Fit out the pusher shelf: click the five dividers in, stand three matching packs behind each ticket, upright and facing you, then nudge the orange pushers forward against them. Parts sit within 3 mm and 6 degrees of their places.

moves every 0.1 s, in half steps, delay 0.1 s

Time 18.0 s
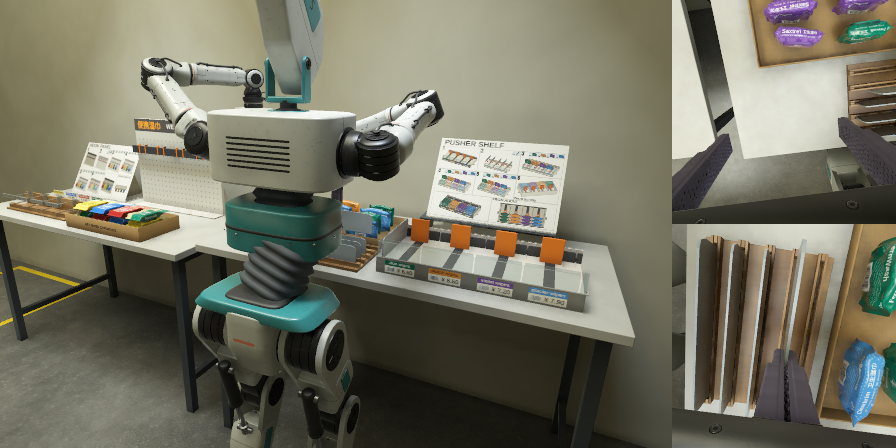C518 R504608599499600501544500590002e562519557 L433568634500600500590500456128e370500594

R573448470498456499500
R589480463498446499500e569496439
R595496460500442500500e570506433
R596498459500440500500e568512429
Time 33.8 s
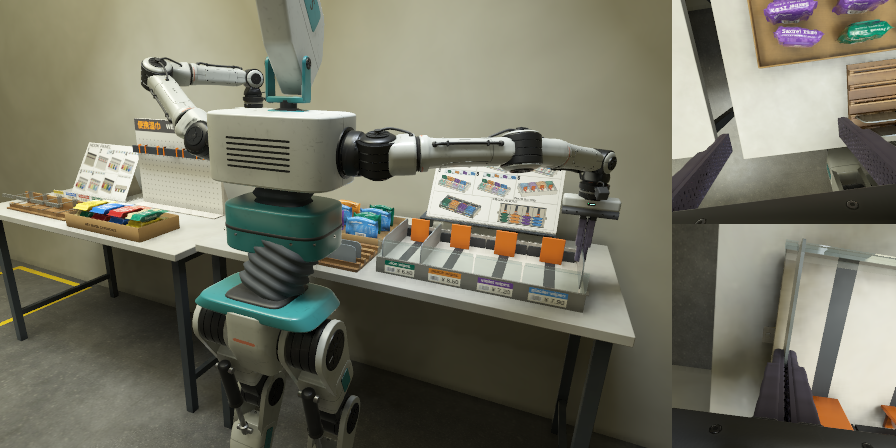C518 R667616524500600500411500545002e601537490 L433568634500600500590500456128e370499594

R501522503
hold
R502502504
hold
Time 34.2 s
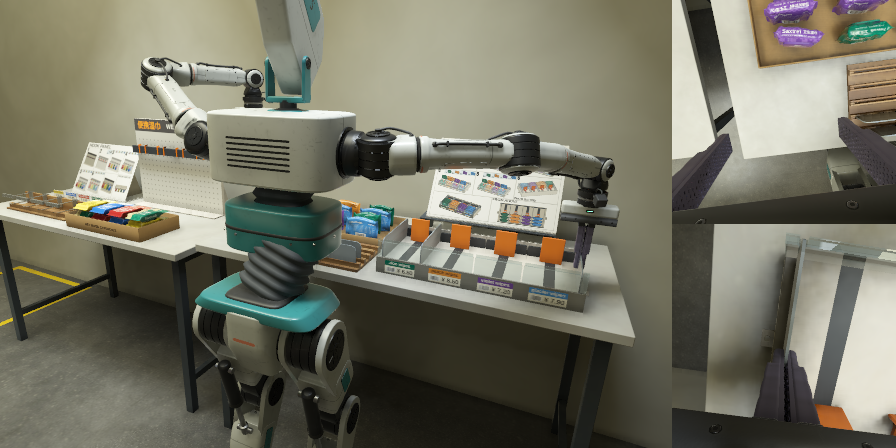C518 R667620524500600499411500545002e601539492 L433568634500600500590500456128e370499594

hold
R501518503
R501532503
R501534503
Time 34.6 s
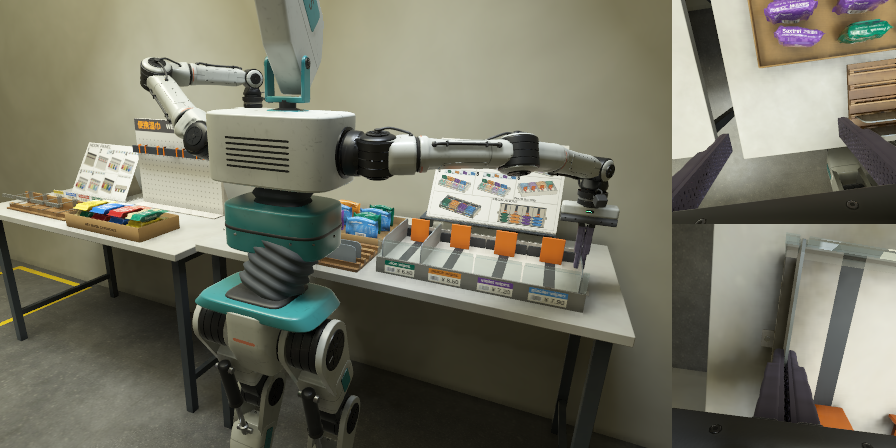C518 R667620524500600499411500545002e601540493 L433568634500600500590500456128e370499594

hold
hold
hold
R501516503
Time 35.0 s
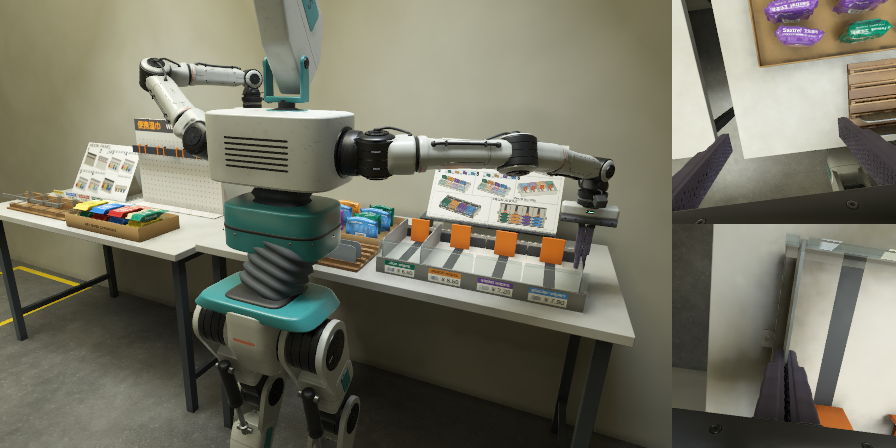C518 R667620524500600499411500545002e601540493 L432568634500600500590500456128e370499594

R500500500
R500496500
hold
hold
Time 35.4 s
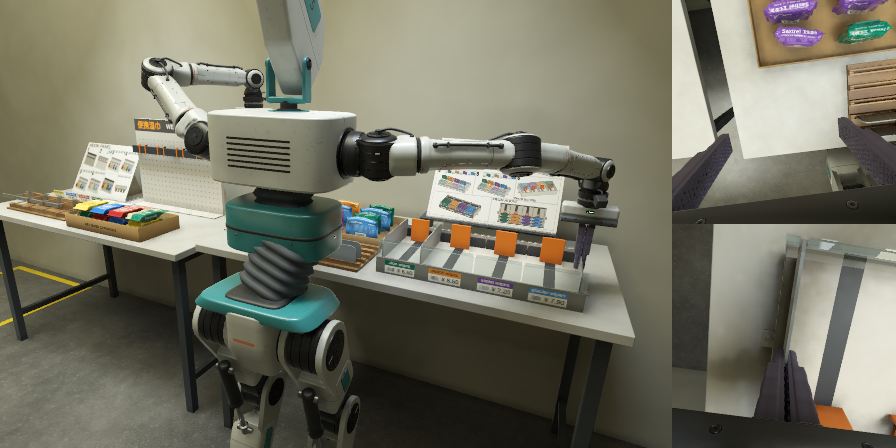C518 R667620524500600499411500545002e601539491 L433568634500600500590500456128e370500594

hold
R499496502502500501526
hold
hold
hold
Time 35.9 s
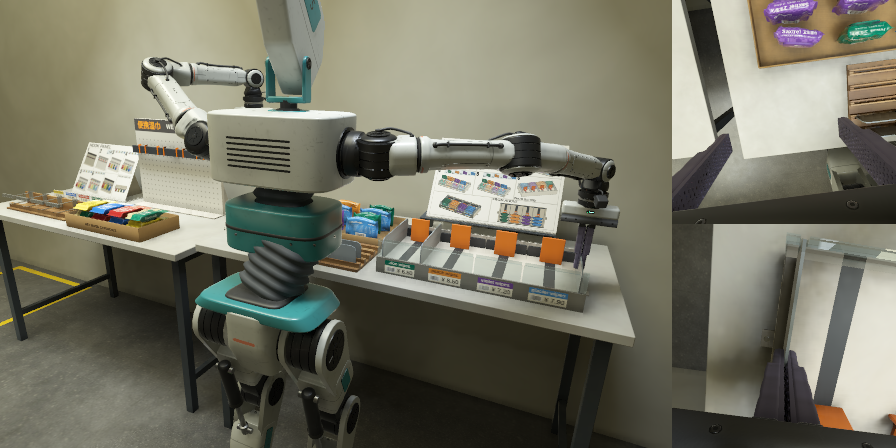C518 R667620524499600499411500545002e601539491 L433568634500600500590500456128e370499594

R500500500500500500500
R501502498
hold
hold
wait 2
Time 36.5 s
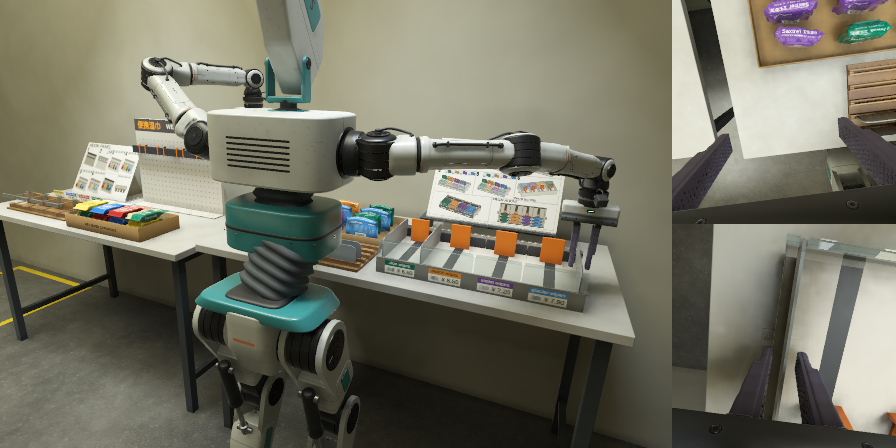C518 R667620525500600500411500545028e601539491 L433568634500600500590500456128e370499594

R500472500
R497440501500498500500
R487416506500486500500
R475412510500472500500
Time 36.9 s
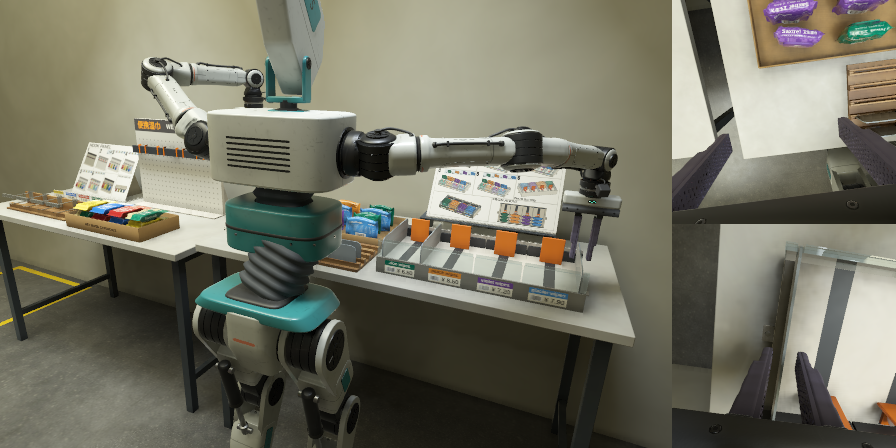C518 R667611525500600500410500544028e601537490 L433568634500600500590500456128e370499594

R459438517500456500500
R446474523500444500500
R439494526500438500500e496502462
R439500526499438502500e493498470
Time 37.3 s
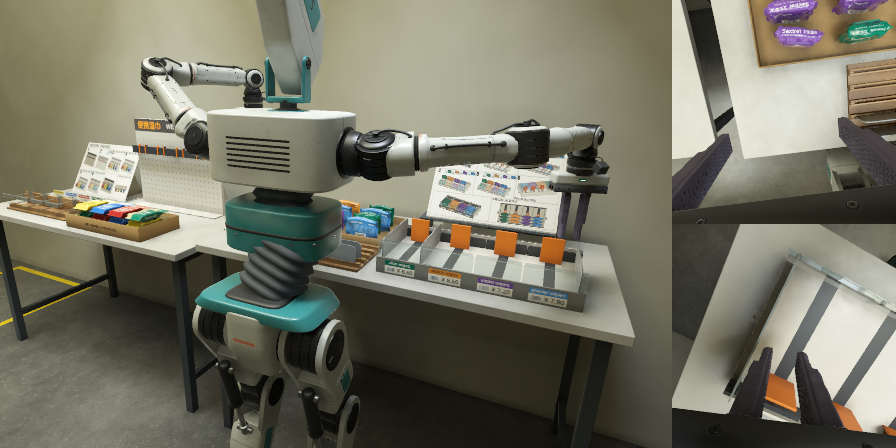C518 R657600529500600500400500509028e600533481 L433568634500600500590500456128e370499594

R440500524499438502500
R440500524501436503500
R439500526502436501500
R439500526502438501500
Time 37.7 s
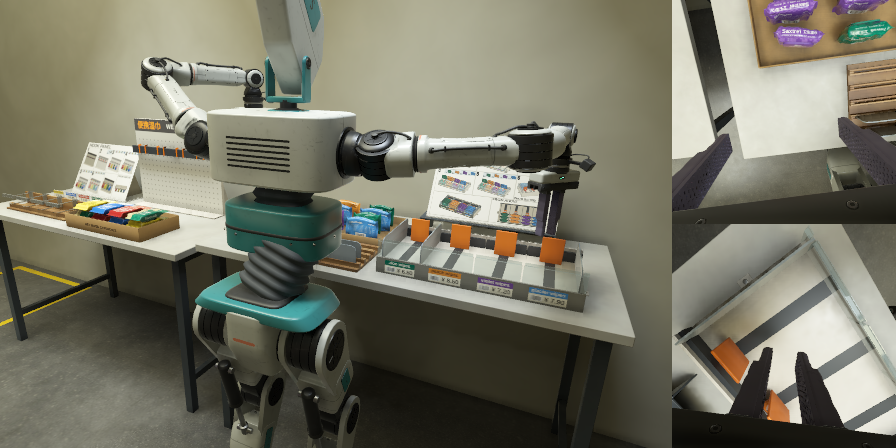C518 R644600534500600500408500461028e599534475 L433568634500600500590500456128e370499594

R440500524499438502500
R440502524499438502500
R439502526501438503500
R439500526502438501500
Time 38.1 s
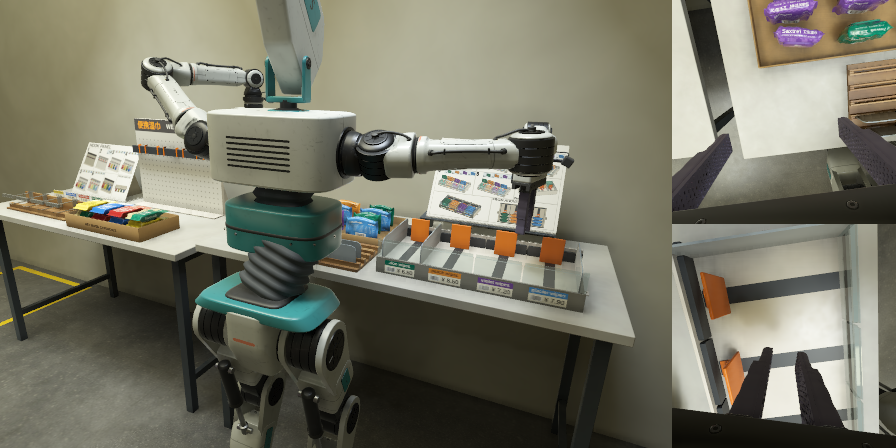C518 R630600540500600500436500423028e598536472 L433568634500600500590500456128e370499594

R440498524502438501500
R440500524499438502500
R441500527499438502500
R441500527502438501500
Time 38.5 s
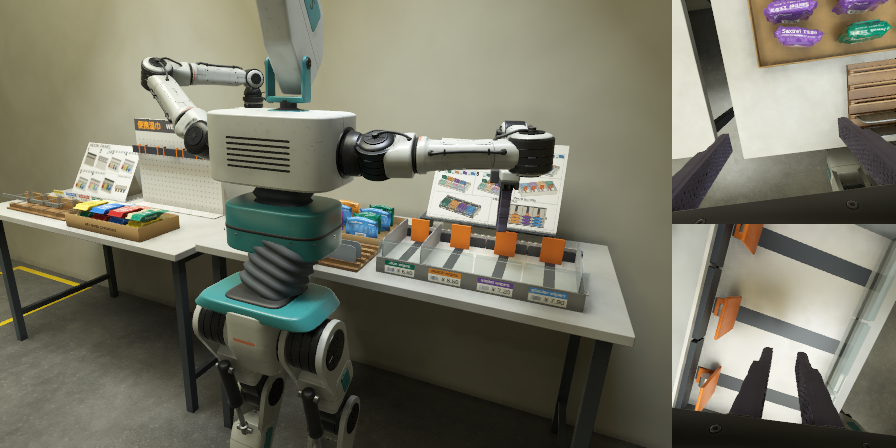C518 R617600545500600499479499402028e598536472 L433568634500600500590500456128e370499594

R440500524502438501500e501488510
R440500524500438500500
R441498527500438500500
R439500526501438503500
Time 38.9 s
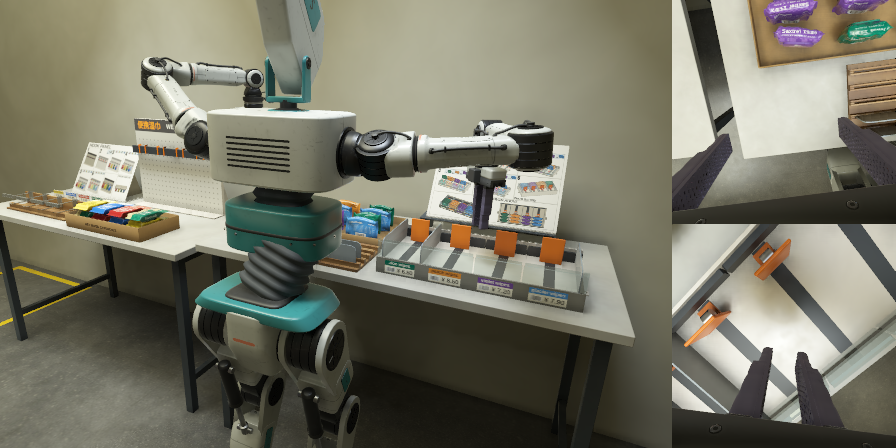C518 R604600550501600500527500404028e599534475 L433568634500600500590500456128e370499594

R440500524501438503500
R440500524500438500500
R440500524500438500500
R442500525501438503500e502484534
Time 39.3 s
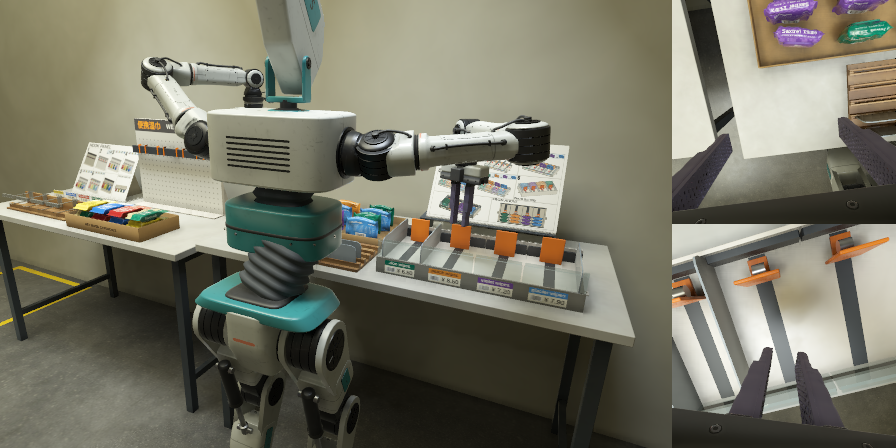C518 R590600556501600500568499427028e600531481 L433568634500600500590500456128e370499594

R441500527501438503500e501478536
R439500526500438500500
R440500524500438500500
R440500524502438501500
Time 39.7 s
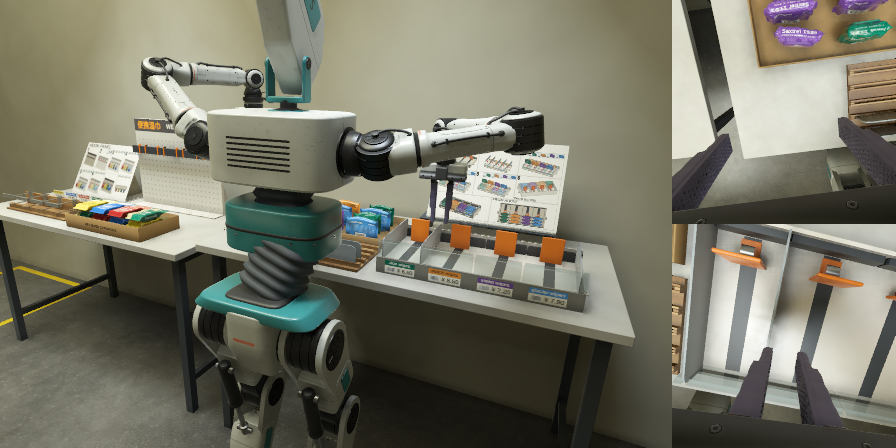C518 R577600561500600499594499467028e600527489 L433568634500600500590500456128e370499594

R442500525502438501500
R440500524500438500500
R442500525499438502500e493480550
R445500524501442503500
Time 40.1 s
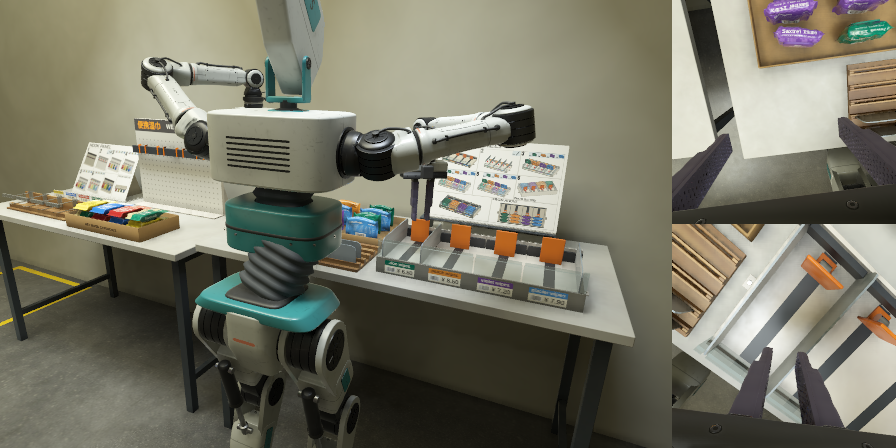C518 R564600567500600500599500514028e599524500 L433568634500600500590500456128e370499594

R456498517502456501500
R469500511502470501500
R486500508500484500500
hold
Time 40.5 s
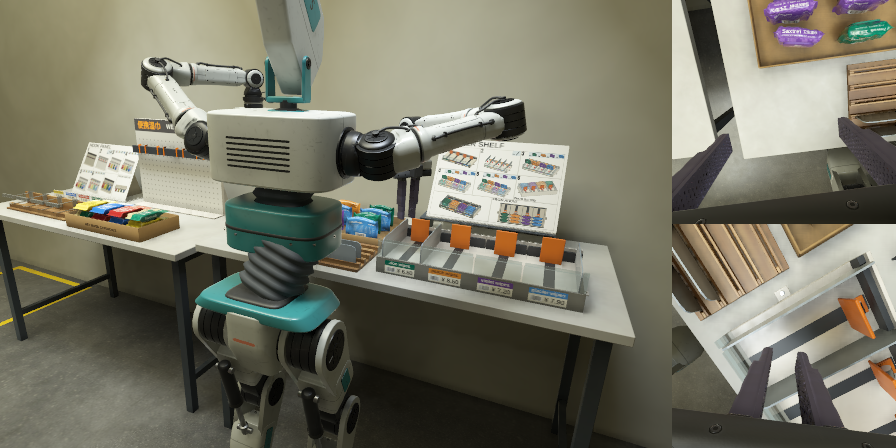C518 R555600570500600500590500543028e598522508 L433568634500600500590500456128e370499594

hold
R501500498
hold
hold
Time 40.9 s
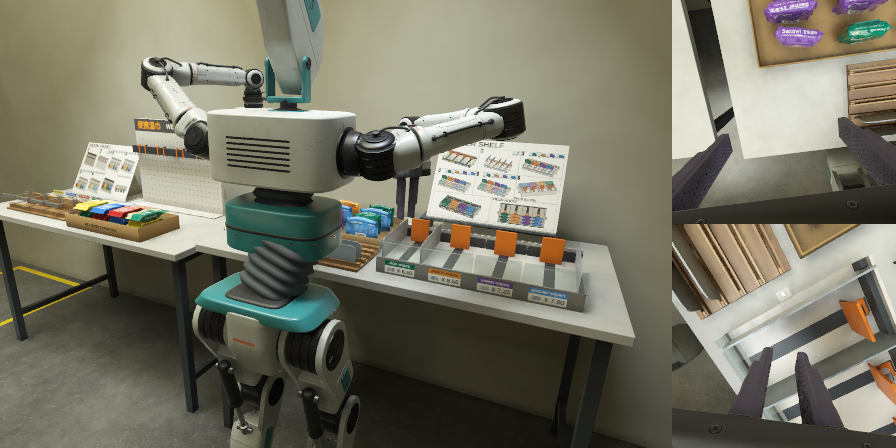C518 R556600570500600500590500544028e597522509 L433568634500600500590500456128e370499594

B496500499
B485500495
B470500491
B456501487
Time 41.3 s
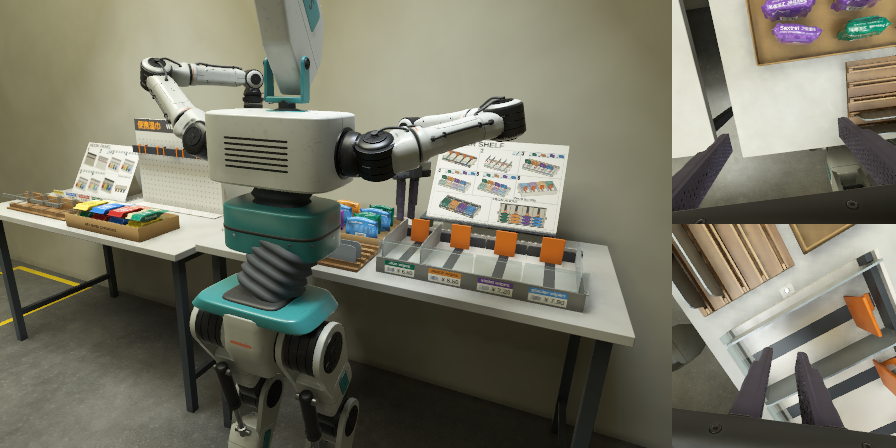C518 R555600566500600499590500543028e596522506 L433568631500600500589500455128e369499592

B447501484
B444501483
B447501484
B454500486
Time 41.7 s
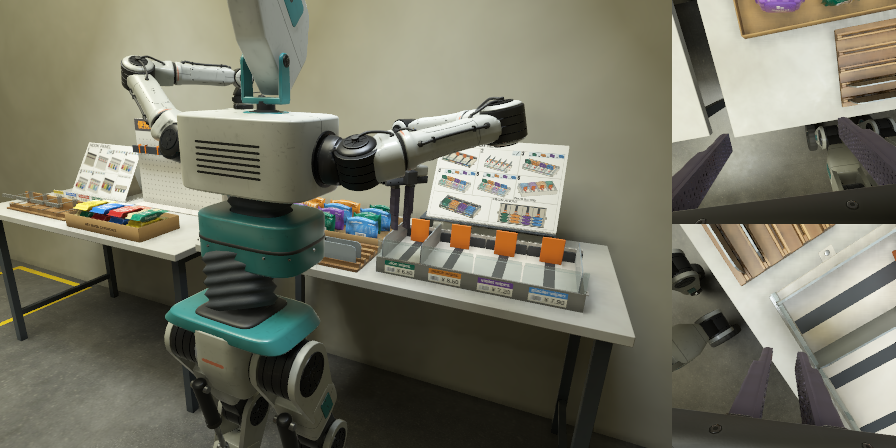C518 R546600541500600500592500538028e586522481 L428568612500600500587500451128e363499577

B466500489
B481500494
B495500500
B501500510
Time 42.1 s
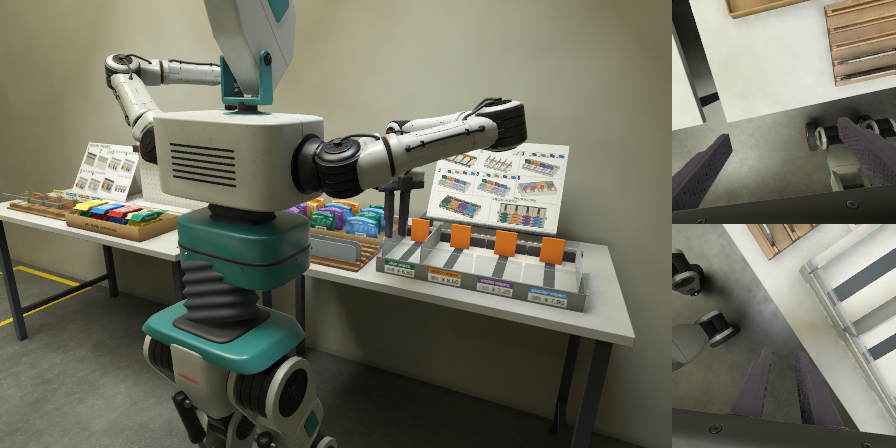C518 R541599526500600500593500536028e578522462 L425567601500600501586500448128e358499566

B502500522
B501500534
R497500501 L497500498 B500500545
L497500501 B499500554
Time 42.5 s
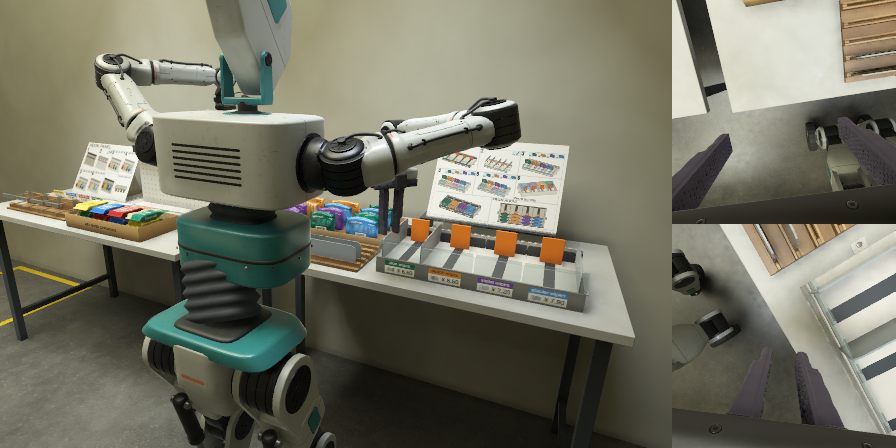C518 R537600535500600500590500543028e579522471 L415568600500600500589500455128e353499561

B499500562
B499500568
L498500499 B500500573
B500500576
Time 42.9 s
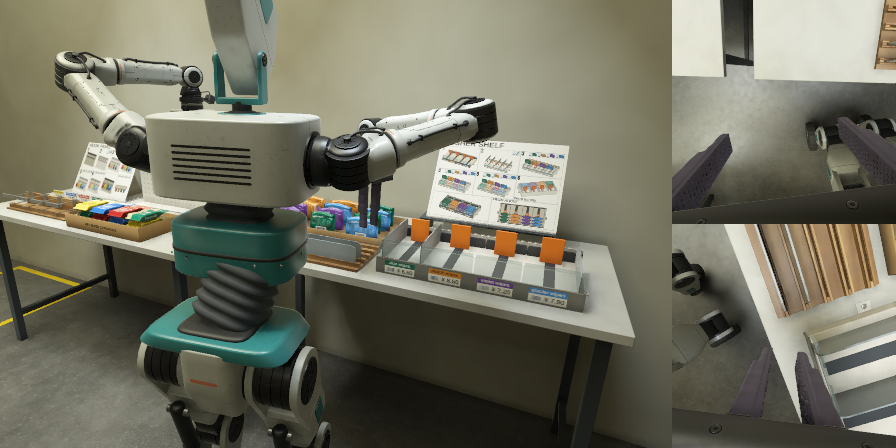C518 R523600552500600500580500560028e577522496 L391568591500600500596500474128e338500542

R499500502 B500500576
B500500574
B500500571
B500500566
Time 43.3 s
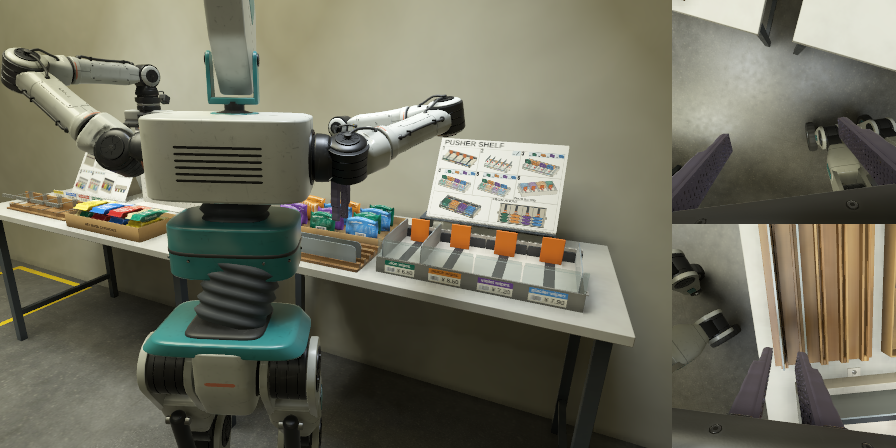C518 R503600568500600500564500577028e568522526 L365568575500600500600500497128e325500516

B500500559
R501500498 B500500550
L502500501 B500500540
B500500529
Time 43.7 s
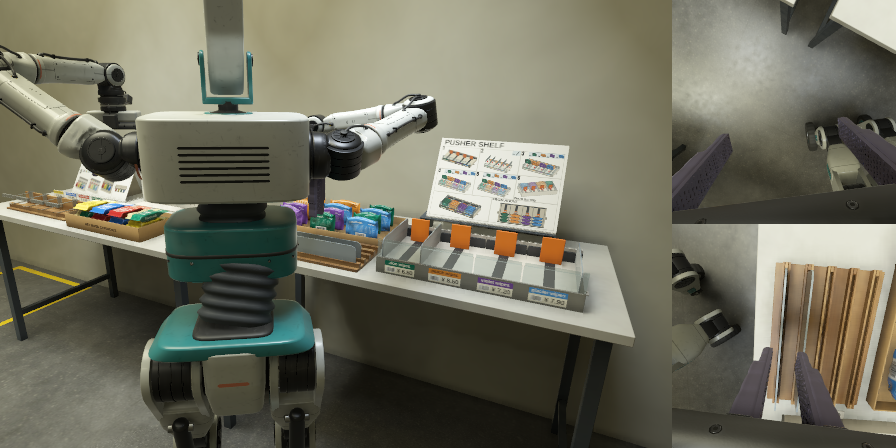C518 R486600576500600500550500587028e556522547 L349568560500600500599500514128e320500493

L502500501 B500500517
R503500499 L503500502
hold
hold
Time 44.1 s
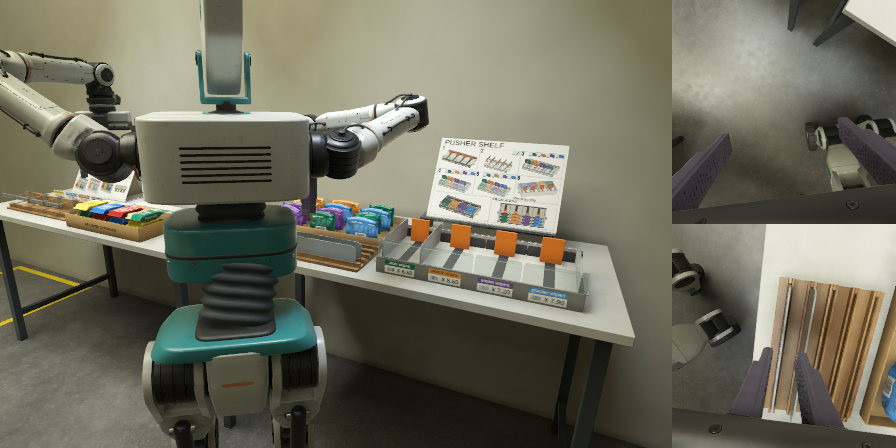C518 R482600578500600500546500589028e552522554 L346568556500600500598500518128e319500486

hold
hold
R512522491
R527546484
R534566479
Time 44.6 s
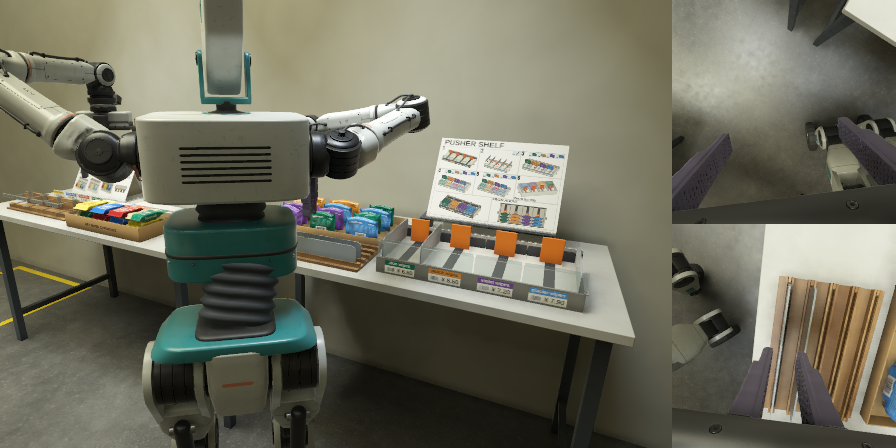C518 R483602577500600500546500589028e553523553 L346568556500600500598500518128e319499486

R533576478
R521576485500498500500
R509570494
R501560498e490516513
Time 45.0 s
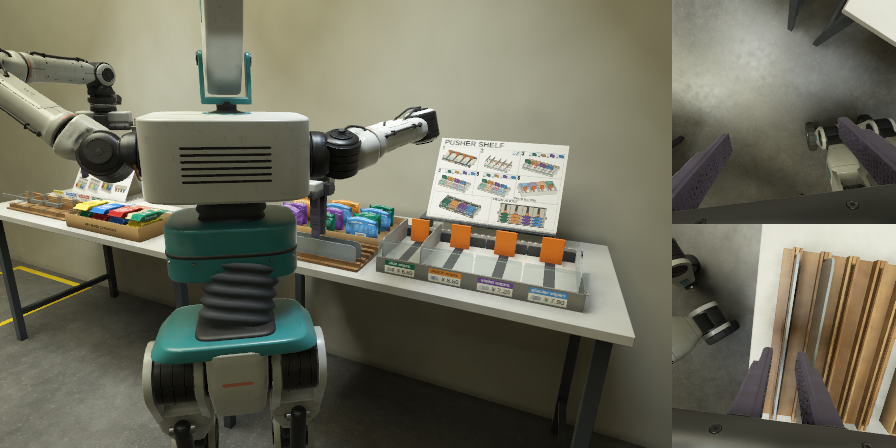C518 R490617573500600500546500589028e558530550 L346568556500600500598500518128e319499486

R498548499
R500528500
hold
hold
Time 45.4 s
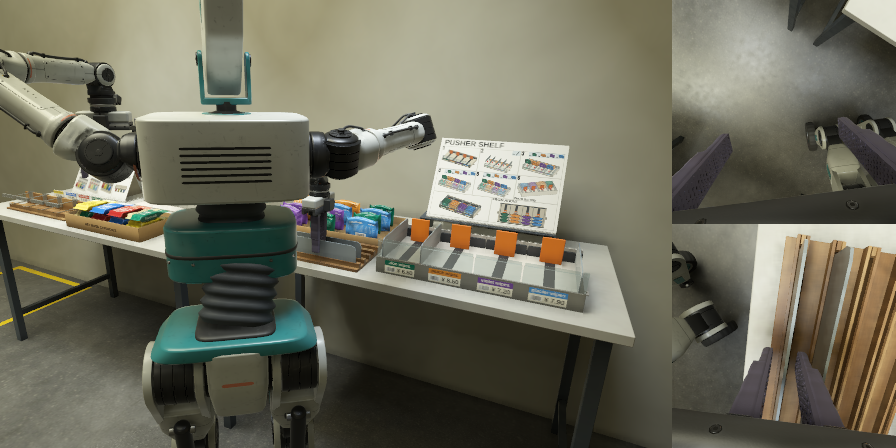C518 R490628573500600500546500589028e557534552 L346568556500600500598500518128e319500486

hold
R499498502500500500472
hold
R500500500
hold
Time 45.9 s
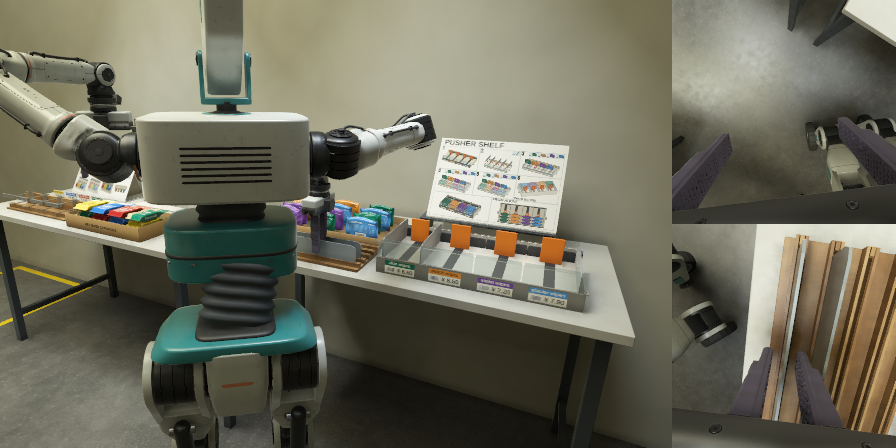C518 R490628573500600500546500589026e557534552 L346568556500600500598500518128e319500486

hold
hold
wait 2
R500472500
R500440500
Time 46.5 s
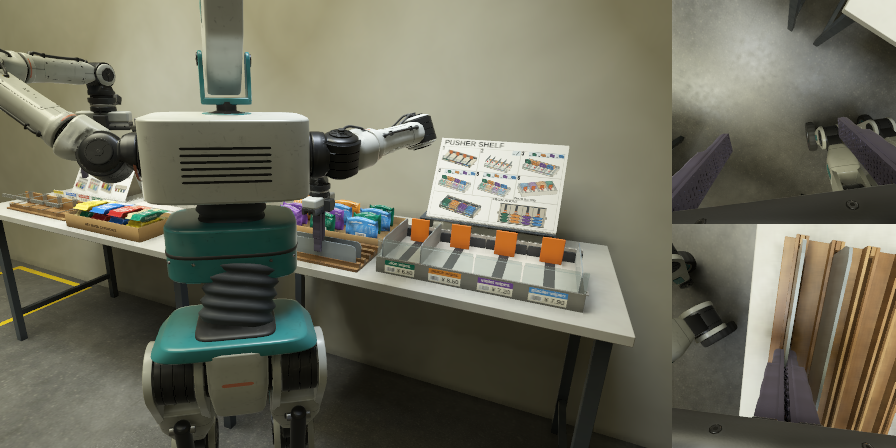C518 R490628573500600500546500589002e557534552 L346568556500600500598500518128e319500486

R500408500
R506390499500502500500e517458473
R531398491500510500500
R563420485500520500500
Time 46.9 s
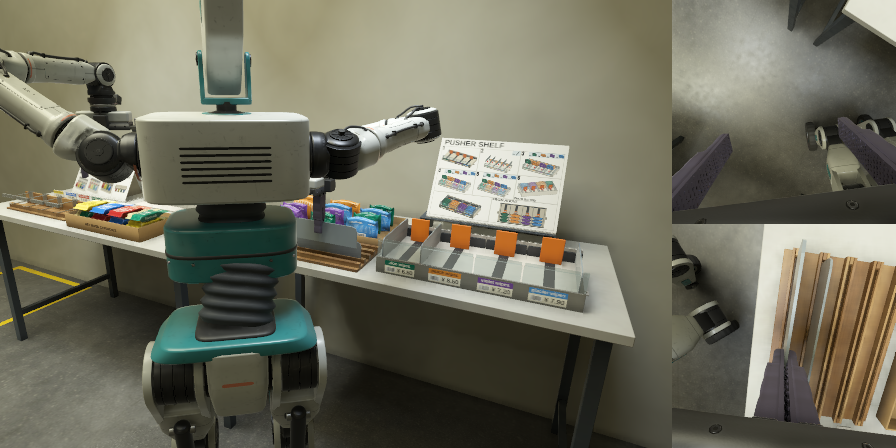C518 R490609573500600500546500589002e560527547 L346568556500600500598500518128e319499486

R595456477498528499500
R614484472498534499500
R621498472498538499500
R624500471499538497500
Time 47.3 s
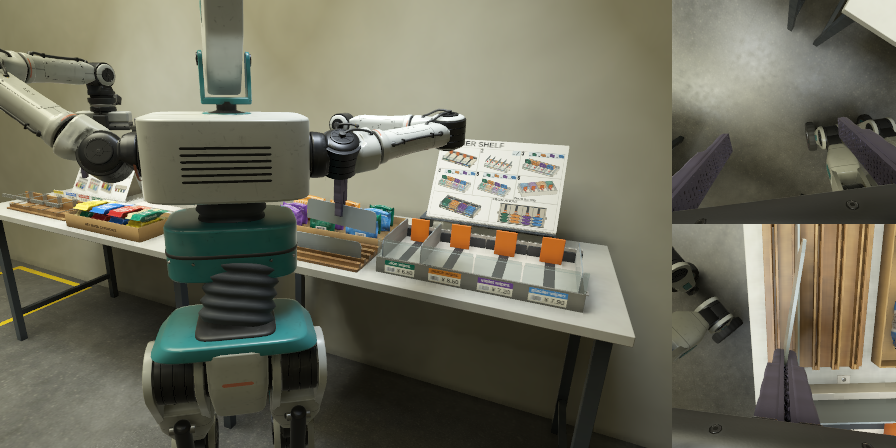C518 R509598568499600501563500578002e573533528 L346568556500600500598500518128e319500486

R624500471499538497500
R624500471499538497500e510568400
R624500471499538497500e501558408
R625502470497538498500e497532414
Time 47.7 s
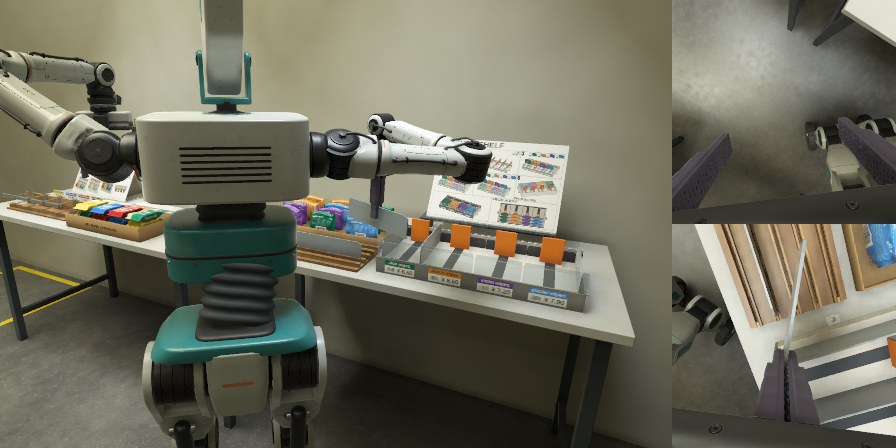C518 R535597562499600501582501557002e579548503 L346568556500600500598500518128e319500486

R627502471497538498500e495500424
R627500471499538497500e494478426
R627498471500538496500e494464435
R627498471499538497500e494448445
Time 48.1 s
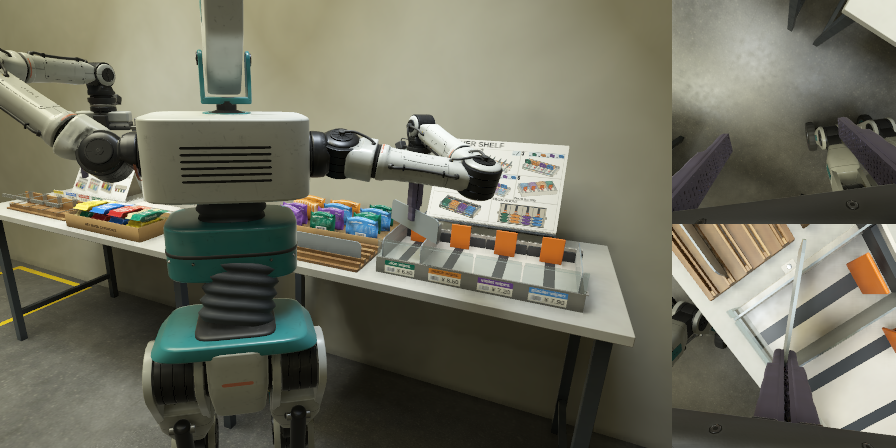C518 R562597556498600500595502532002e578551485 L346568556500600500598500518128e319499486

R626498472499538497500e494458464
R626496472499538497500
R626498472500538496500
R624500471499538497500
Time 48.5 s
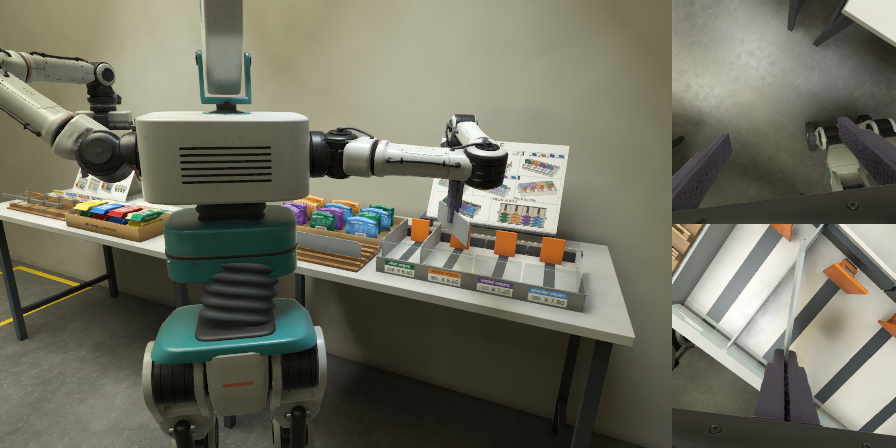C518 R589597550498600500600502504002e577543477 L346568556500600500598500518128e319499486

R624500471499538497500e503496514
R624498471499538497500e508496529
R624498471499536497500e509496539
R616500473498534496500e509494550
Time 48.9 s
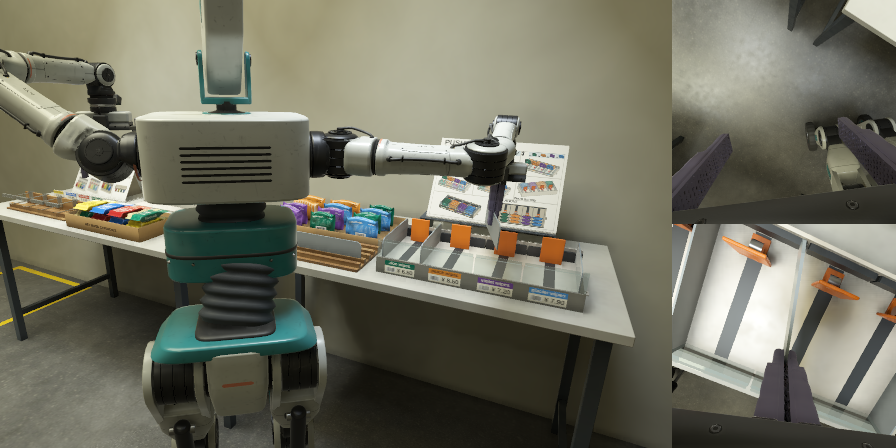C518 R616596544498600501597502475002e578542480 L346568556500600500598500518128e319499486

R591500479498528496500
R562500487499518494500
R533500492499510494500
R511500497499504497500
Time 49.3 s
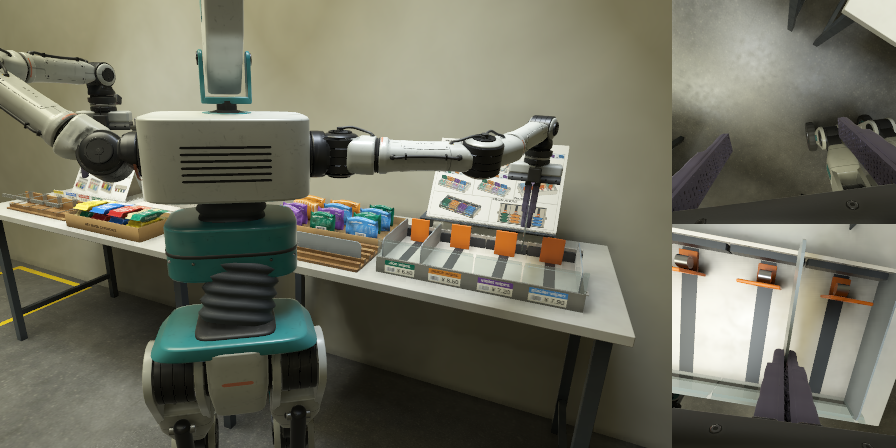C518 R635596539499600501590501456002e580540490 L346568556500600500598500518128e319499486

R503500499
hold
R500502500
R502520501
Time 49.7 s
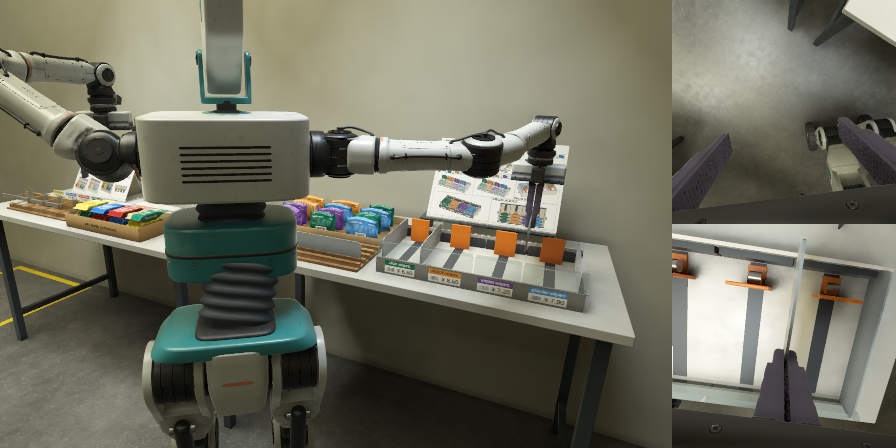C518 R637596539500600500589500454002e580540491 L346568556500600500598500518128e319499486

R502540501
R502552501
R502554501
R502550501
